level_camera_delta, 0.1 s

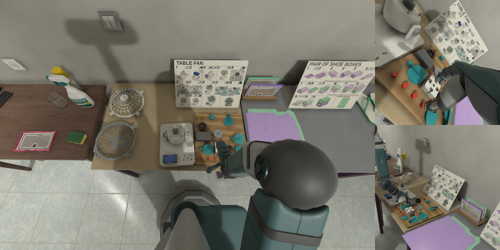R 174 794 207, 14 99 1, -5 0 100, 58, tips 15 10 125, 21 83 126, 4 83 125. Base. Head 90 65. Camera 884, 0 91 42, 100 0 0

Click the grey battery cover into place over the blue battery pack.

R475508543501503507501t500500500i500499500m500500500 B500500500
